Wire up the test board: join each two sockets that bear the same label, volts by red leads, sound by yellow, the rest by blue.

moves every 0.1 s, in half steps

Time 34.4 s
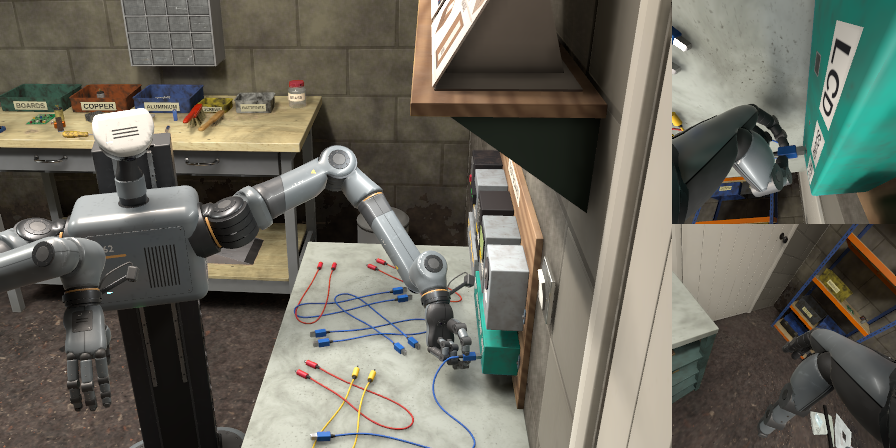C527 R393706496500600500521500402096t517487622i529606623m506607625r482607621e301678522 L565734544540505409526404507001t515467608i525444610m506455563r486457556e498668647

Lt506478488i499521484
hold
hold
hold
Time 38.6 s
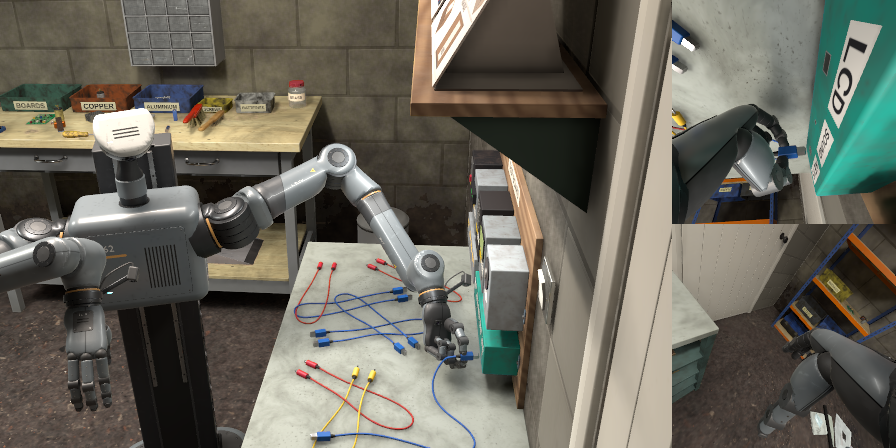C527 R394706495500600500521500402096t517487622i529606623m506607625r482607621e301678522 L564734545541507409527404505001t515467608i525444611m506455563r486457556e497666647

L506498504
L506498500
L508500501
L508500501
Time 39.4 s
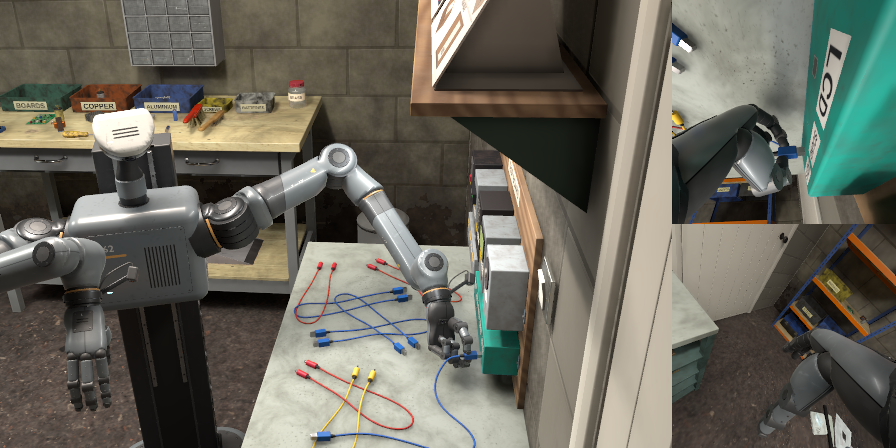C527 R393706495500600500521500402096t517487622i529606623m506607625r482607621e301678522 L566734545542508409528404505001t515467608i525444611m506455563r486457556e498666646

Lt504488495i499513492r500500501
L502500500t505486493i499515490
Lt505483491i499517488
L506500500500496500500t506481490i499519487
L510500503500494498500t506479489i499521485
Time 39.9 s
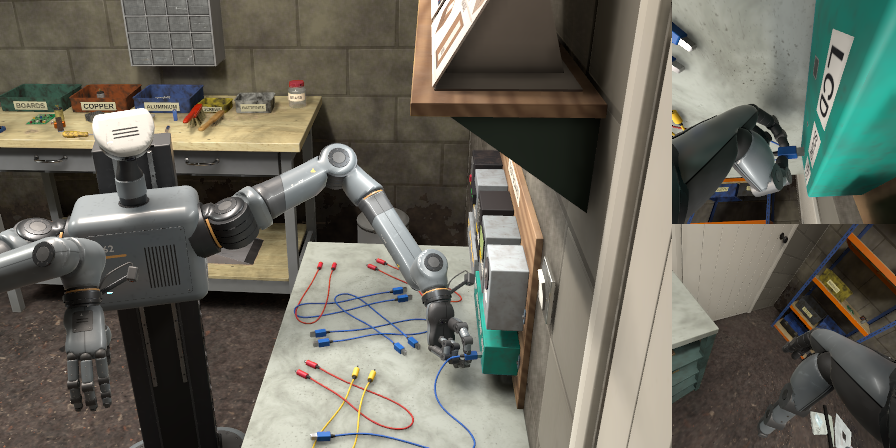C527 R393706495500600500521500402096t517487622i529606623m506607625r482607621e301678522 L566734545543507410527404505001t514467608i525444611m506455563r486457556e498666646

L512500503500492498500t506478488i498521484
L514500503500492500500
L516500501500494500500
L518500501500494500500
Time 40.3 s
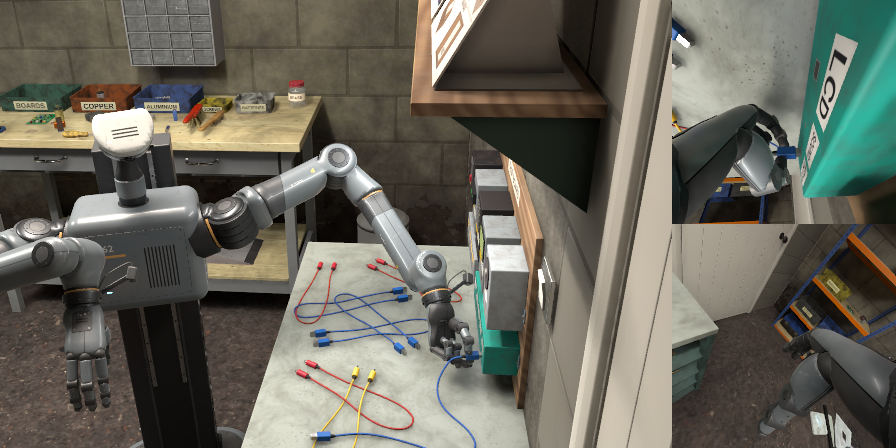C527 R393706495500600500521500402096t517487622i529606623m506607625r482607621e301678522 L567734545547507412527404506000t513466607i525444611m506455563r486457557e498666646

L520500501
L522500502
L522500502
L522500502500498498500
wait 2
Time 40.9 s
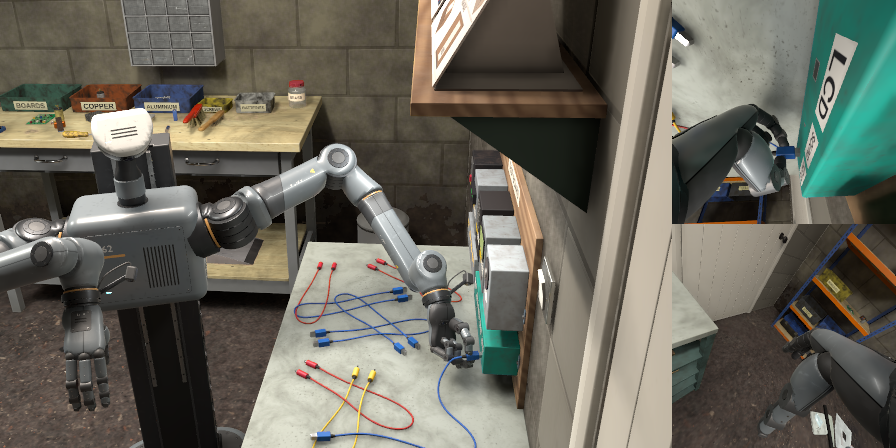C527 R393706496500600500521500402096t517487622i529606623m506607625r482607621e301678522 L568734545547507412527404507000t512465607i525444611m506455563r486457557e498666645

L522498504
L524496508
L525496510
L523496510
hold
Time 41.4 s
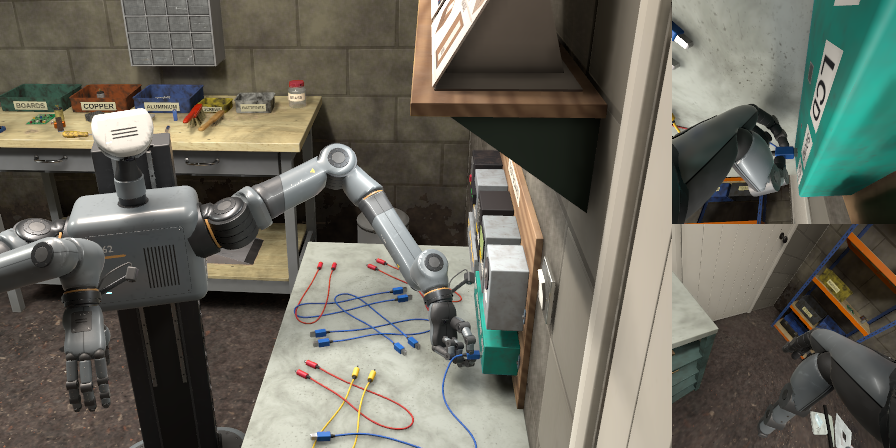C527 R393706495500600500521500402096t517487622i529606623m506607625r482607621e301678522 L569734545547507412527404507000t511465607i525443611m506455563r486457557e498666645

hold
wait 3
L520498503
L520498501
L522498502
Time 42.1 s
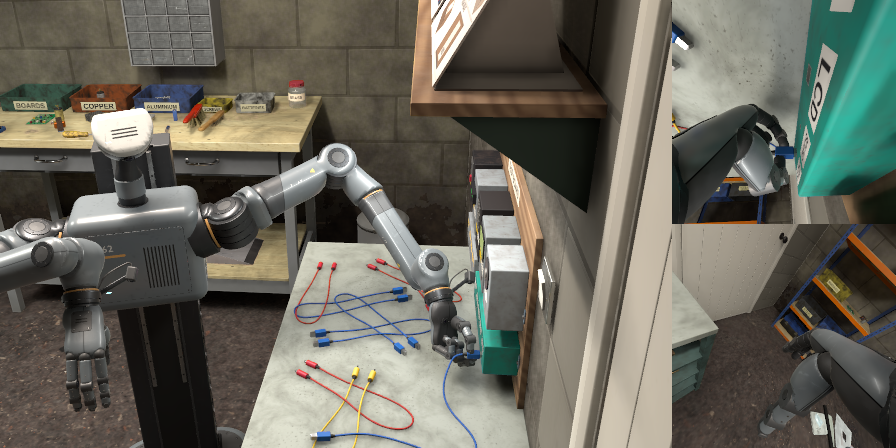C527 R393706495500600500521500402096t517487622i529606623m506607625r482607621e301678522 L569734546547508412527404506000t511465607i525443611m506455563r486457557e498666645

hold
L520498501
hold
hold
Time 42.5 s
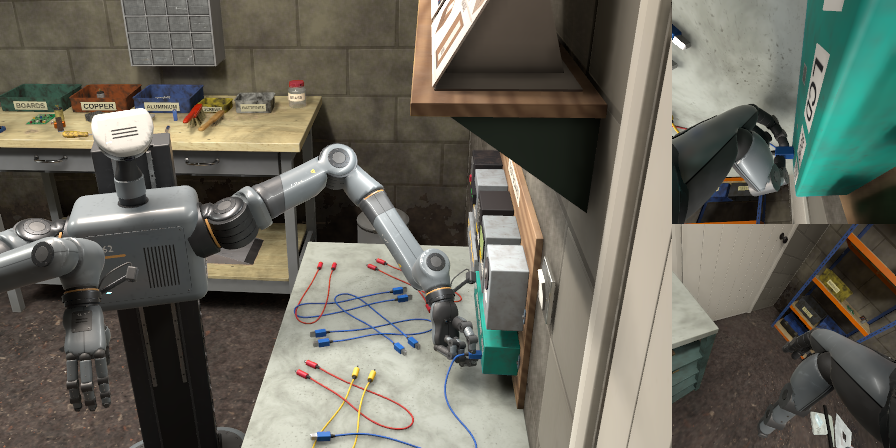C527 R393706495500600500521500402096t517487622i529606623m506607625r482607621e301678522 L570734546548507412527404507000t511465607i525443611m506455563r486457557e498666645

hold
L512498501
L508500501500500500500t508487493i499515488m500501503r500501502
L504500500t505499499i500501495m500500506r500503506
L502500500t505508502i501491498m500502508r500501506
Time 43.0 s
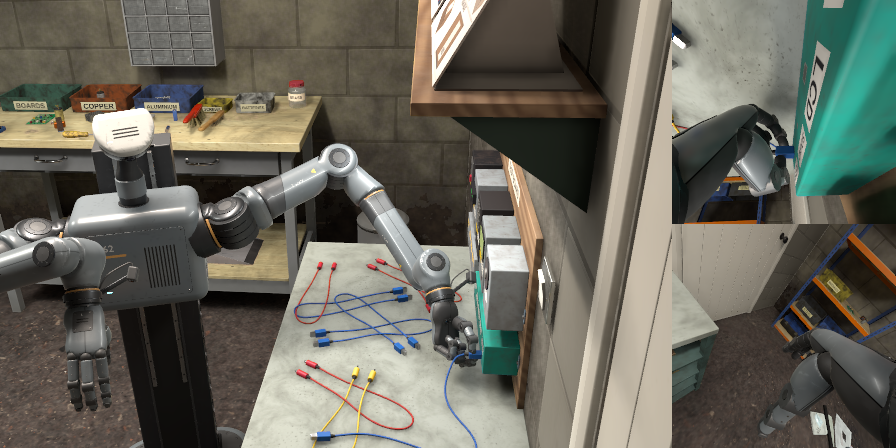C527 R393706495500600500521500402096t517487622i529606623m506607625r482607621e301678522 L570734545547507412527404507000t513465606i525442609m506456568r487459560e498666645

L502502500t503510502i501490499m500501508r500502508
L500502502t504510502i501491500m500500506r500501507
Lt502504499i500497500r500501506
Lr500499504
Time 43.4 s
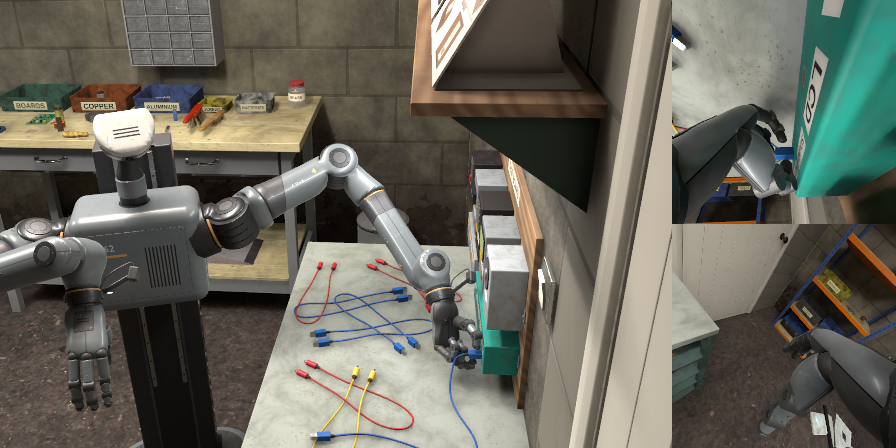C527 R394706496500600500521500402096t517487622i529606623m506607625r482607621e301678522 L570734546548507412527404507014t518475608i526433609m506456575r487460568e498666645

R498500500 L498500496t500499499r500499502
hold
L496498500t500498500i500502500r500500499
L483484519r500500497
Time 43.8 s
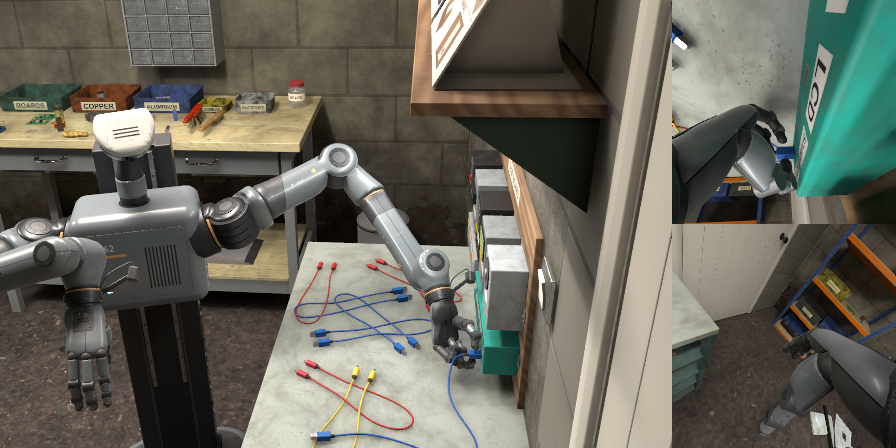C527 R394706496500600500521500402096t517487622i529606623m506607625r482607621e301678522 L569734546548507412527404507013t518474607i526434609m506456575r487460569e498666645

L465468538502502502500t500494498i499506498m500500498
L439452542503504512500t501489496i499510495m500500497r500500497
L414448526506508527500t500500501i500500501m500500501r500500499
R500500500 L397462486513512543500t500502501i500500501m500500501
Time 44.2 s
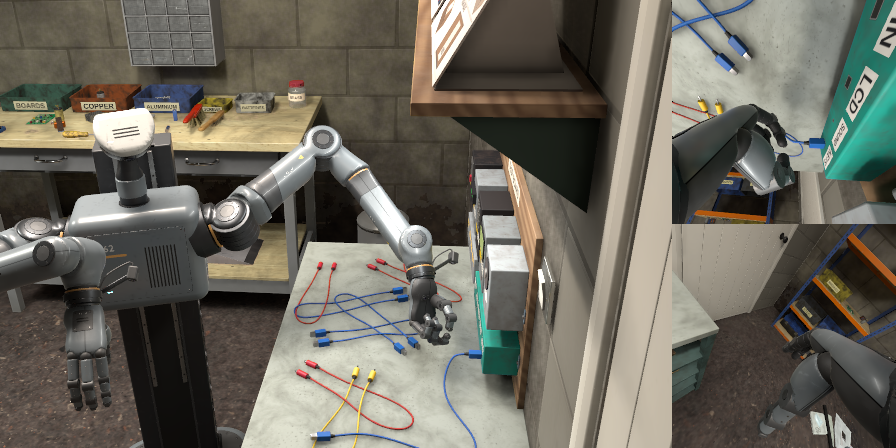C527 R393706496500600500521500402096t517487622i529606623m506607625r482607621e301678522 L554724553542517411540408502004t518468606i525439607m506456574r487460566e489657653

L391484450518514557500t499505502i500495503m500500502r500500501e504462466
L392516436519514564500
L396538442523510564500
L397550450531506564500
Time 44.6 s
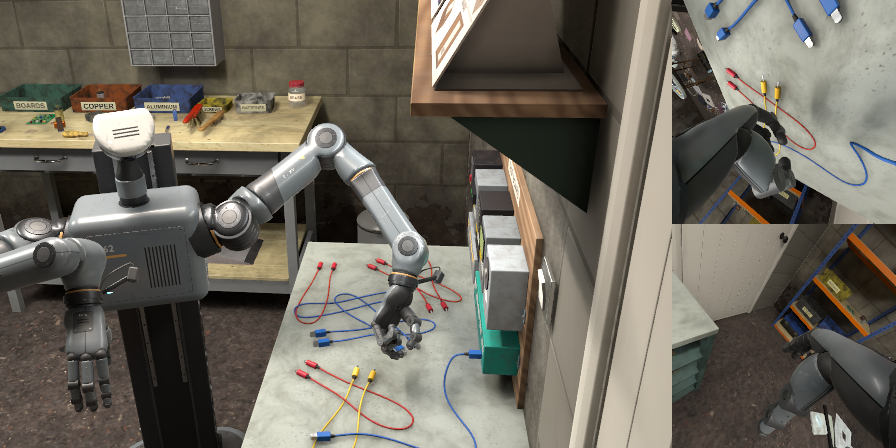C527 R394706495500600500521500402096t517487622i529606623m506607625r482607621e301678522 L530730541520547414576437483008t517471607i525436609m506456575r487460567e493652643

L403550461542500561500
L416540476554494554500
L434528491563490545500
L455516507570490535500
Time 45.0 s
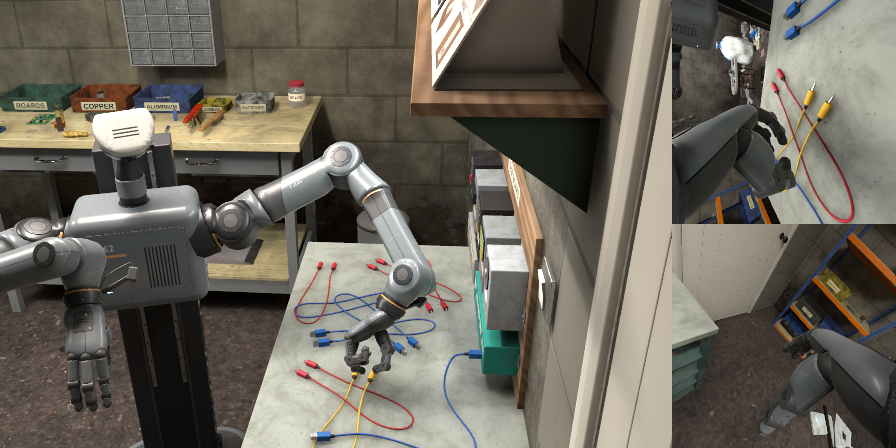C527 R394706495500600500521500402096t517487622i529606623m506607625r482607621e301678522 L512739538500582443593480470008t517471607i525436609m506456575r487460567e502659630

L471508518572490525500
L482502525577488518500
L492500529579490512500
L500506534579492510500
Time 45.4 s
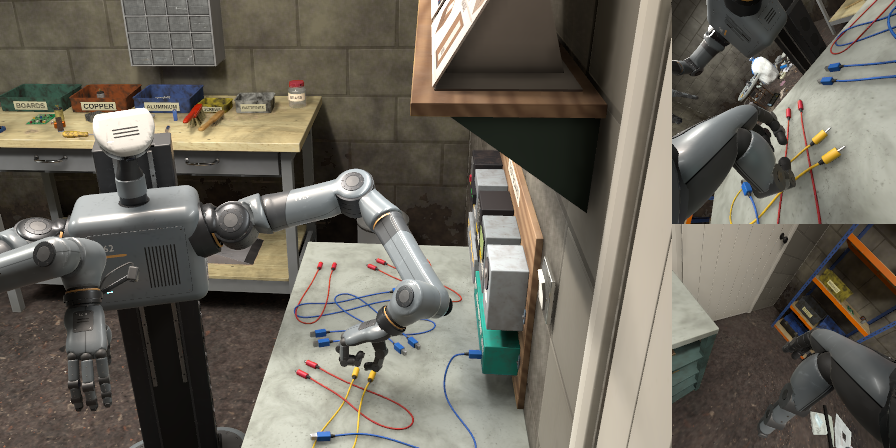C527 R394706496500600500521500402096t517487622i529606623m506607625r482607621e301678522 L509740546491600496596508475008t517471607i525436609m506456575r487460567e509671617

L508514535574494507500
L522532522550496504500
L531546508524498500500
L522534502
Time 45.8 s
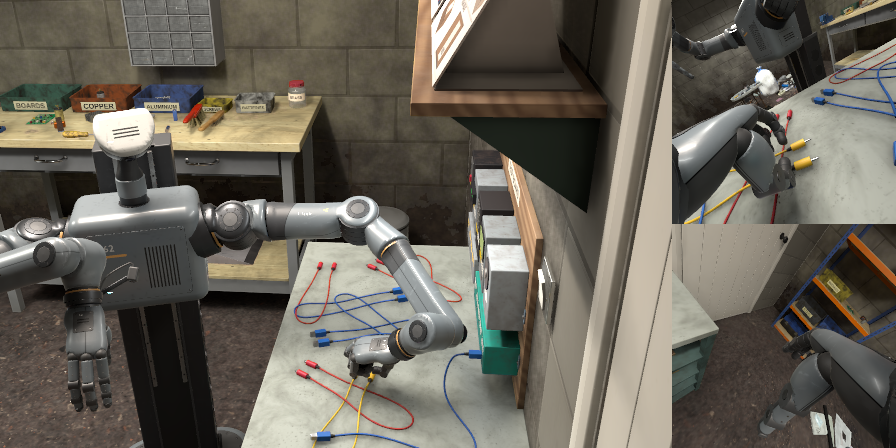C527 R394706495500600500521500402096t517487622i529606623m506607625r482607621e301678522 L513746550488596526597517482008t517471607i525436609m506456575r487460567e511683605

hold
hold
hold
L504506502498498498500
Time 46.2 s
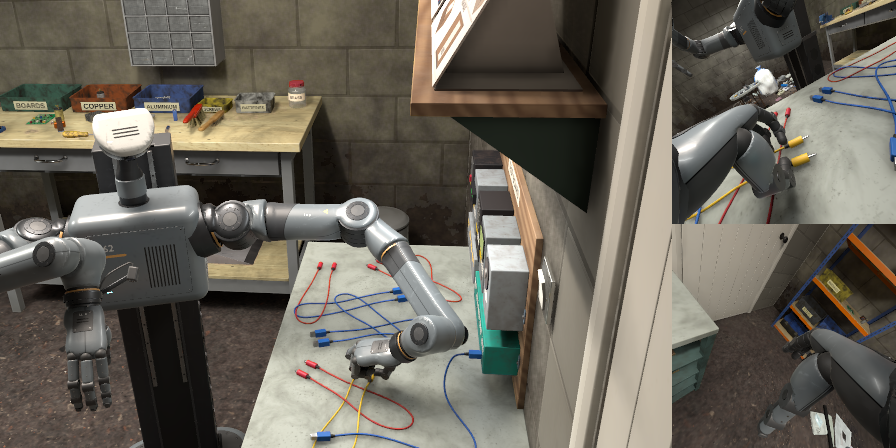C527 R393706496500600500521500402096t517487622i529606623m506607625r482607621e301678522 L514748550489596527597516482008t517471607i525436609m506456575r487460567e511684605

L508512505498496496500
L508514507498494494500
L508512507498494494500
L508512507496494494500
